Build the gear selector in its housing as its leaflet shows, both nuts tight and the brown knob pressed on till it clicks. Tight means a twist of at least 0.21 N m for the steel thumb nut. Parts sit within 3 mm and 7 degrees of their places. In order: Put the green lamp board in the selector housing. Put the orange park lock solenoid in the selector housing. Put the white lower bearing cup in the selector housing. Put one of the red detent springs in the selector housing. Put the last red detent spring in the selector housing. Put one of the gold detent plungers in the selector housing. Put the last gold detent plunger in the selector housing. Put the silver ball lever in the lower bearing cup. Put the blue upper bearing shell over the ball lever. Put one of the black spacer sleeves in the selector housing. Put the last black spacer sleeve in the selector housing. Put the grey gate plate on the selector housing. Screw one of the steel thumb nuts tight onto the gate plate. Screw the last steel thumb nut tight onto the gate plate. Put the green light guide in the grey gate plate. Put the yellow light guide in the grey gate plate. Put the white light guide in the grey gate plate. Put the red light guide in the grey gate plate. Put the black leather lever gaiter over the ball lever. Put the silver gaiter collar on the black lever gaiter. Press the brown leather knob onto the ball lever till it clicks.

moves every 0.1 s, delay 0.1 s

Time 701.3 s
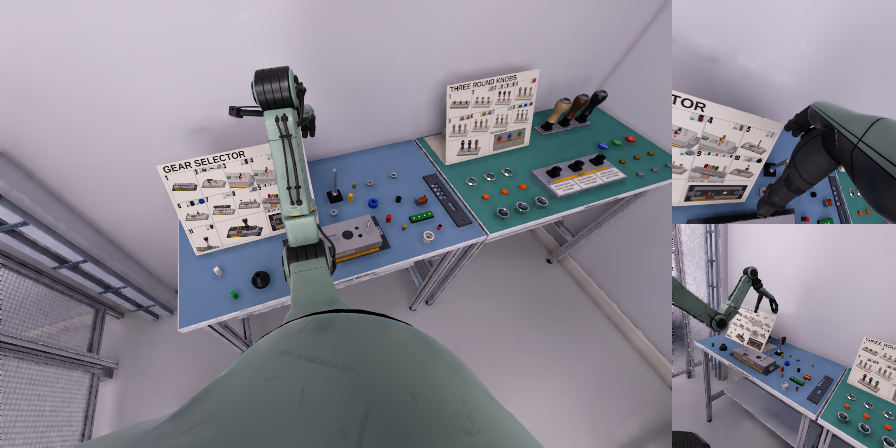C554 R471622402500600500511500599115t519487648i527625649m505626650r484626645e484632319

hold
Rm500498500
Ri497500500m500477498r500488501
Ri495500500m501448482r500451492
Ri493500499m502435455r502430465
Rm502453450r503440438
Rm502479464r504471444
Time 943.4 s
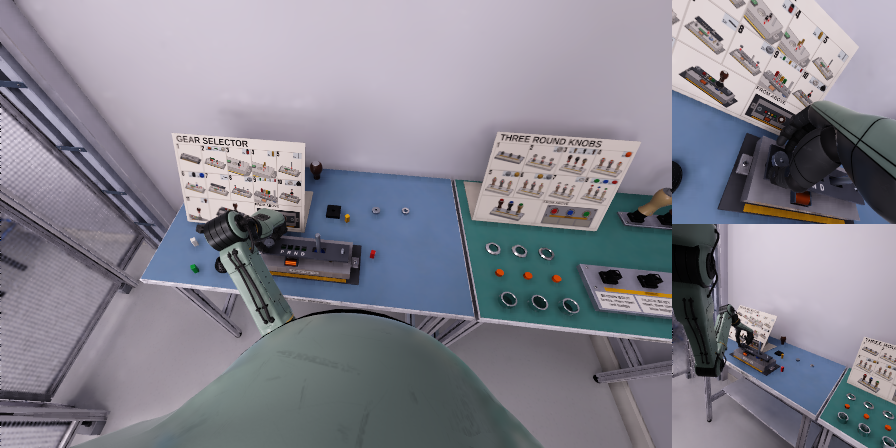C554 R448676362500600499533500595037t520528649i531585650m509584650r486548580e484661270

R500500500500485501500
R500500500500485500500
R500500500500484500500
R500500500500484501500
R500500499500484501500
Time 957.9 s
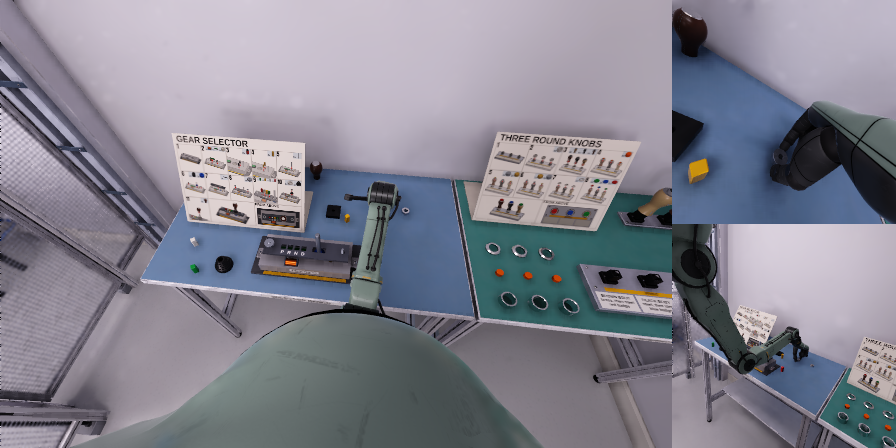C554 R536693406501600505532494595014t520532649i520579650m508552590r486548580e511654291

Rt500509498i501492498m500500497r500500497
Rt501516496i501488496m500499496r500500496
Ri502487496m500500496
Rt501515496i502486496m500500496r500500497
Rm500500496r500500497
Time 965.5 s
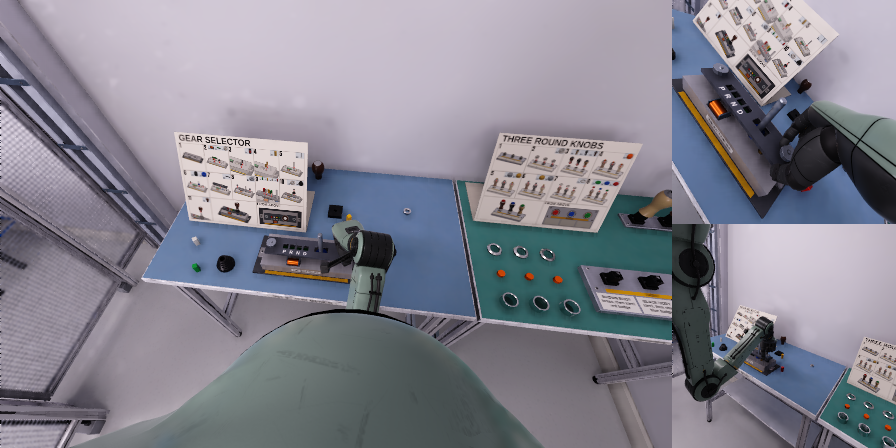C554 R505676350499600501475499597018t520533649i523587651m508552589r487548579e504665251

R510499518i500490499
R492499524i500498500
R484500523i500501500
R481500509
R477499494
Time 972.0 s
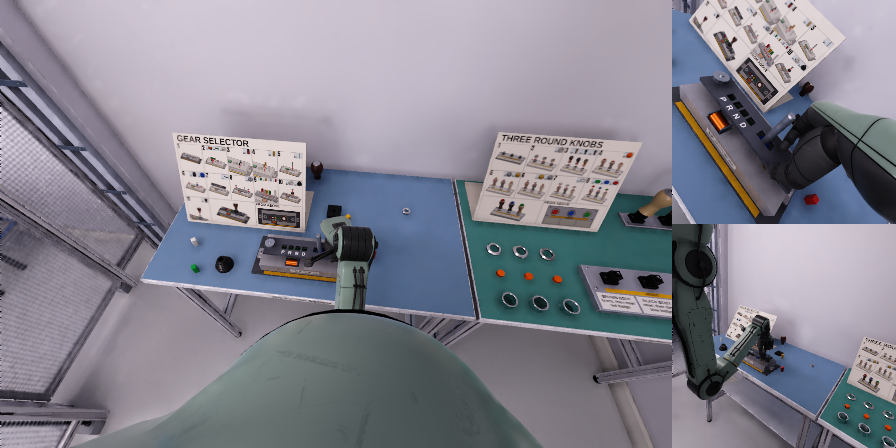C554 R497676353500600501477499597013t523534648i521580650m508552590r487548580e501665252

hold
hold
hold
R506500490
R512500483
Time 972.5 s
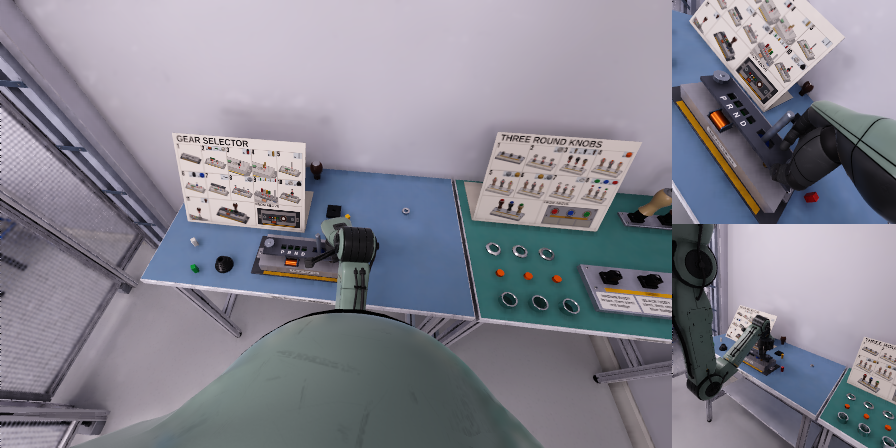C554 R497676352500600501477499597014t520533648i521580650m508552590r487548580e501665252

R518500492
R524500505
R531500508
R538501508
R529501511i498486498
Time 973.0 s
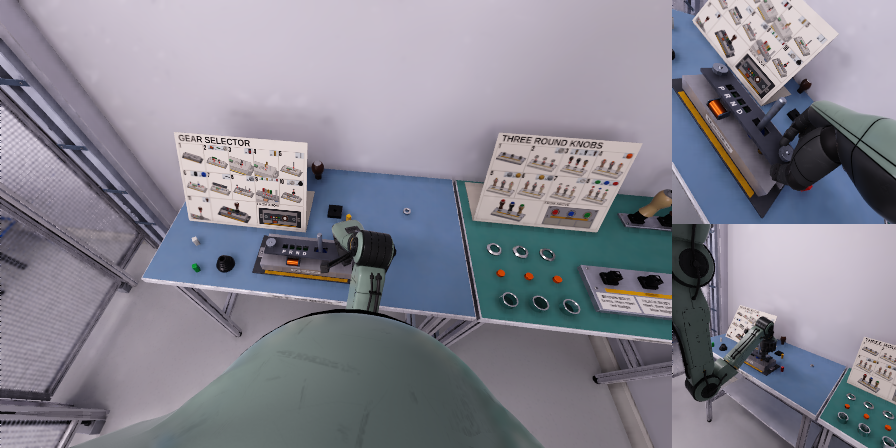C554 R507676350499600501475499597020t520533648i522592652m508552590r487548580e504665251

R510499518i499489498
R493499524t499500500i499498500
R485500522i500501500
R481500509
R477499495i500501500
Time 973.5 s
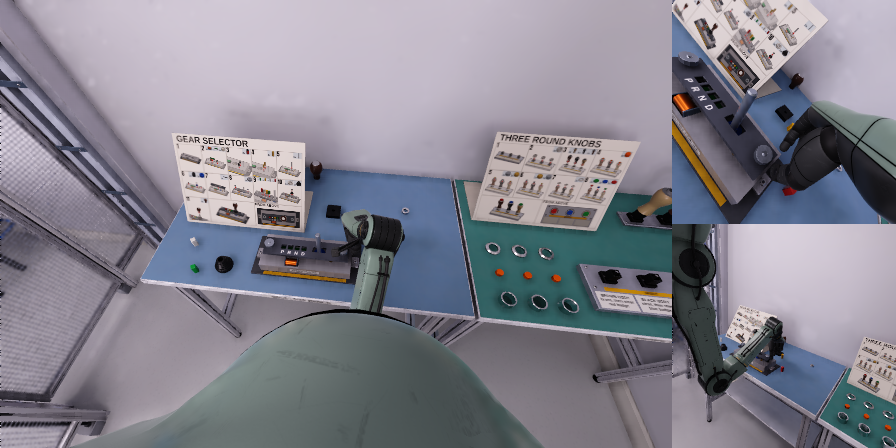C554 R510676360500600500477500597014t520533649i520579650m508552590r487548580e505664261

R472499491
R469500492t511499501
R478501485500496501500
R492504478499492501500t525502503
R510505488t521503502
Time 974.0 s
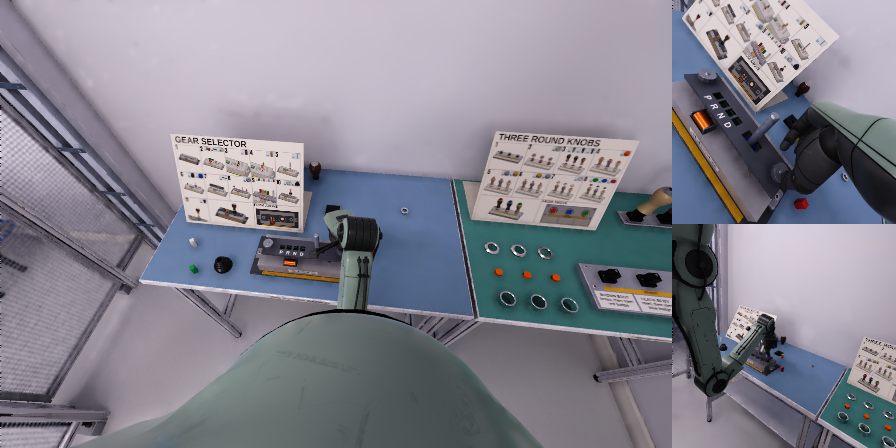C554 R498674357501600501474499596016t505531647i520580650m508552590r487548580e501665257

R521499501t510501501
R516489504500500501500t499500500
R505484502t496499500
R498488500t495499500
R499496499
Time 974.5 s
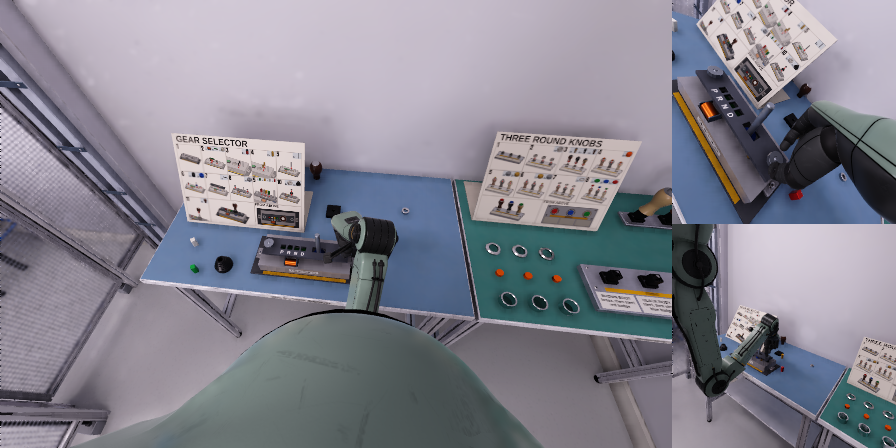C554 R504672354500600501469499595014t523533649i520580650m508552590r487548580e503664259

R500500500
hold
hold
Rt499495501i500507502m499500505
Rt499482503i500520503m499503523
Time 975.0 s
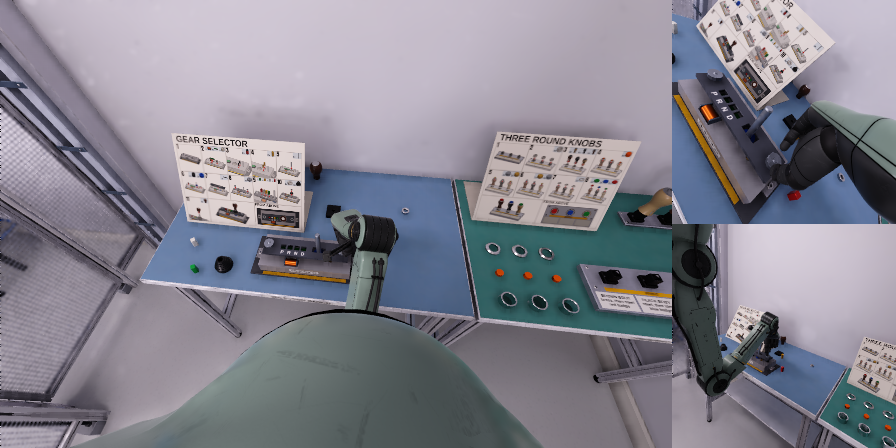C554 R504670354500600501469499595015t520532649i520580650m508552590r487548580e503664259

Rt499466501i503532501m498528548
Rt500463498i507531499m499563552
Rt501472496i507523497m500561534
Ri507514497m502541511
Rm502521501
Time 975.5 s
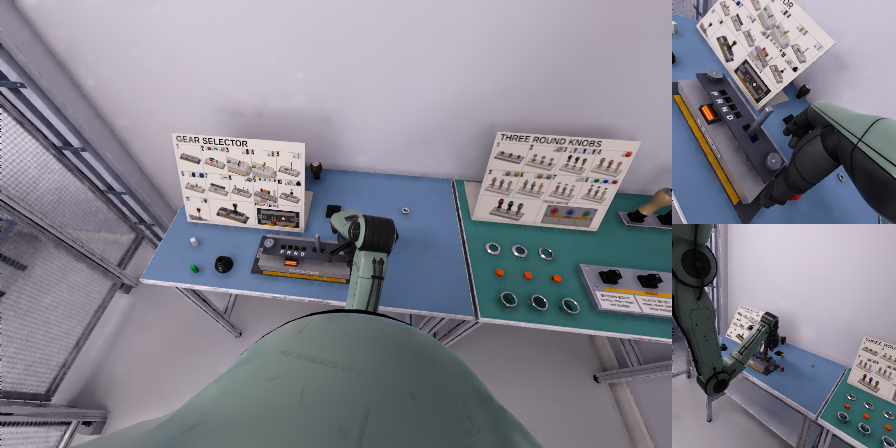C554 R504670354500600501469499595100t519493649i526618651m506605649r487548580e503664259

Ri503504499
hold
Rt500505501i500496501m500500499
R500501500t500508501i500492501m500495500
R500503500t500511501i500490501m500491500
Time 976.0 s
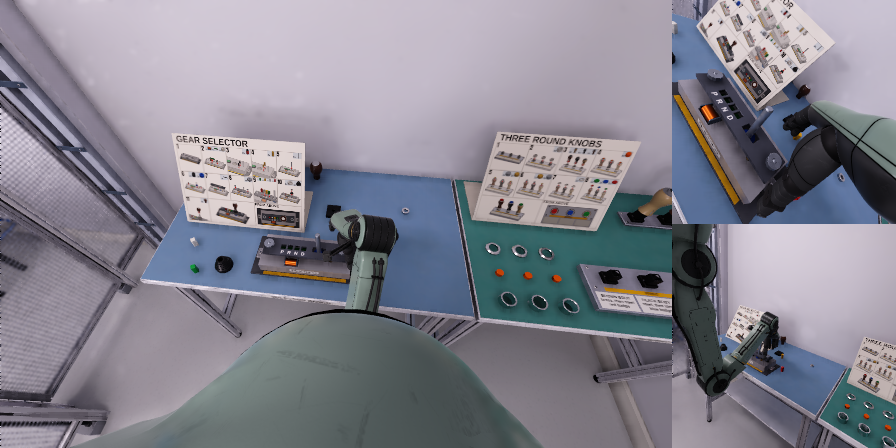C554 R504670354500600501469499595115t520489648i531624649m508626650r487548580e503664259

R500505500t500511500i500490500m500489500
R500505500t499511500i500490500m500489500
R500504500t499511500i500490500m500489500
R500504500t500511500i500490500m500489500
R500504500t500511500i500490500m500489500
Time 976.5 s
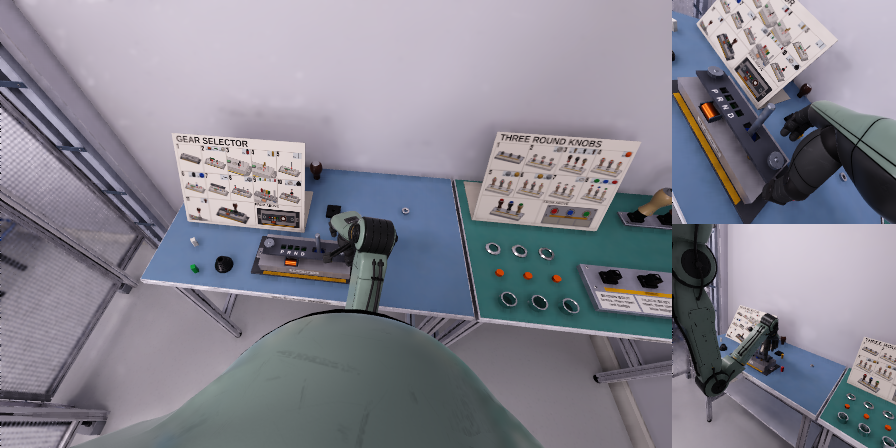C554 R504673354500600501469499595084t519506649i530607650m508610650r487548580e503664258

R500504500t500510500i500490500m500489500
R500505500499500500500t500509500i500490500m500489500
R500505500t500509500i500489500m500489500
R500504501t500509500i500489500m500489500
R500504500t500507500i500494500m500495500
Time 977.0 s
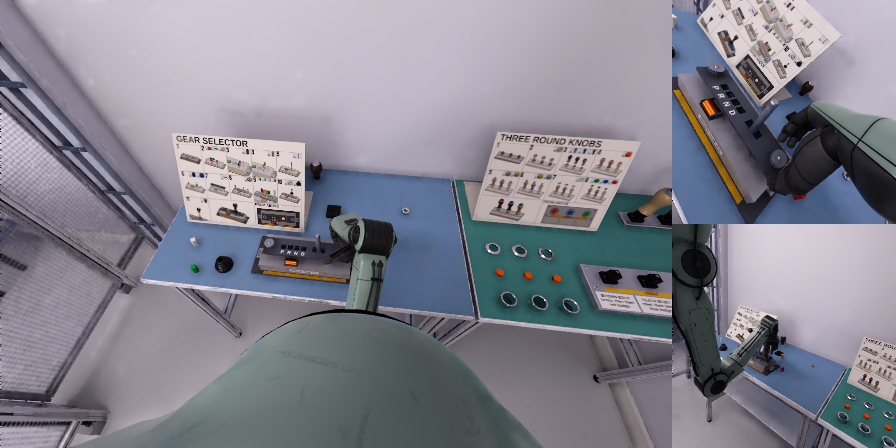C554 R504675355500600500469500595052t519521649i530591650m508593650r487548580e503665257

Rt500502500i500496500m500495500
R500501500m500499500
Rt501506499i500495499m500495499r500500499
Rt500502500i500500499m500499500r500500501
Rt500501500i500498500m500499500
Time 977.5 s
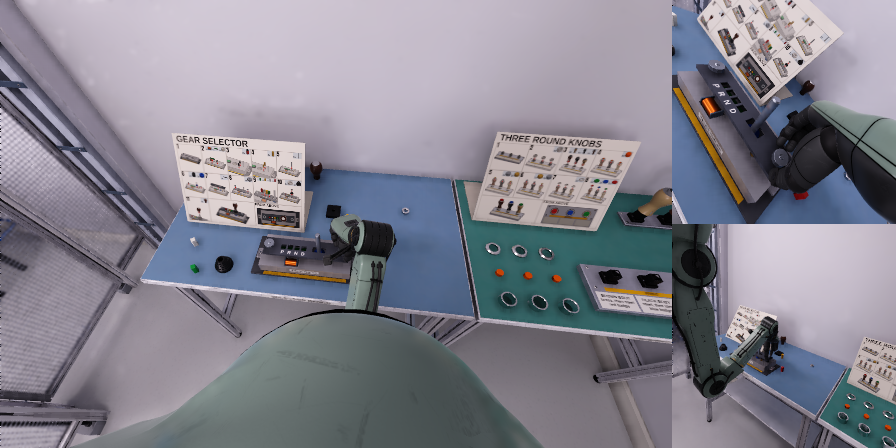C554 R504676355500600500469500595038t520527649i530583650m508585650r487548579e503665257

Rt500501500i500496500m500497500r500500501
Rt500505500i500496500m500495500
Ri500495500
Rt500504500i500496500m500495500
Rt500499500i500496500m500495500
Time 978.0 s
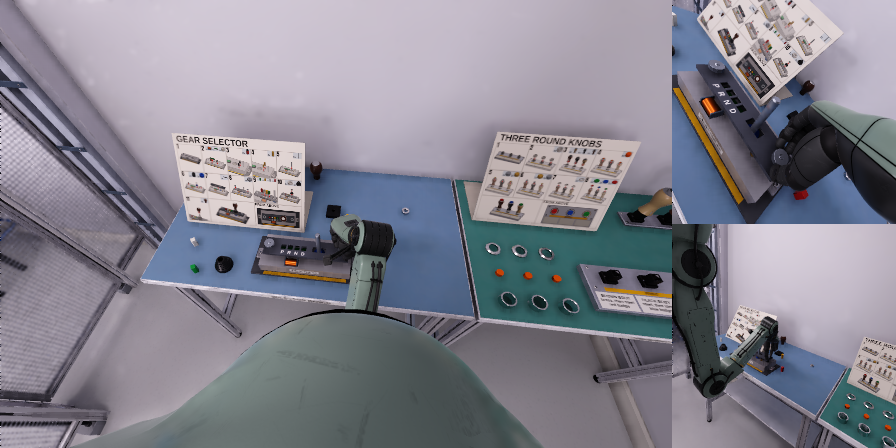C554 R504676355500600500469500595028t520532649i530578650m508579650r487548580e503665256

Ri500495500m500495500
Ri500501500m500495500
Rt500502500i500499500m501500500
Rt500511497i499495498m500497498r500500498
R500500500500501500500t501521494i499490497m500493496r500500496
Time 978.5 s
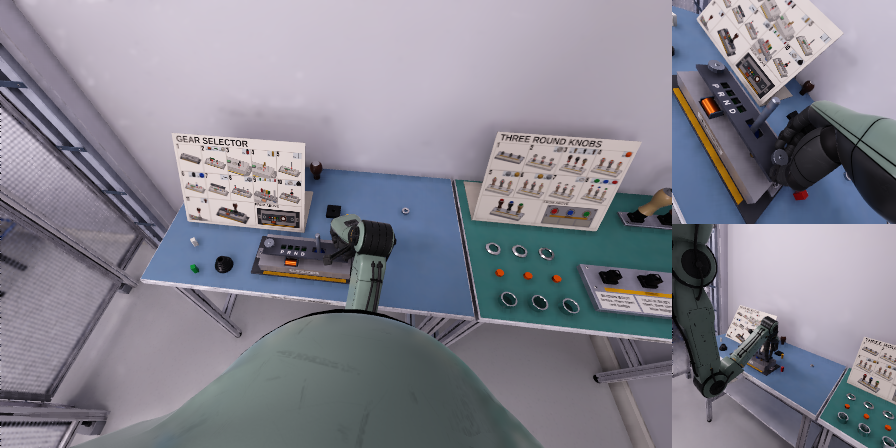C554 R504676355500600500469500595025t520531649i531576650m508575650r487548580e503665256

R500500500500509500500t502522494i499489497m499491496
R500499500500520500500r500500496
R499499500500526500500t502523493i498489496m499490496r500500497
R499499500501527500500t504524493i497488496r500500497
R500499500500527500500t507526492m500488495r500501497
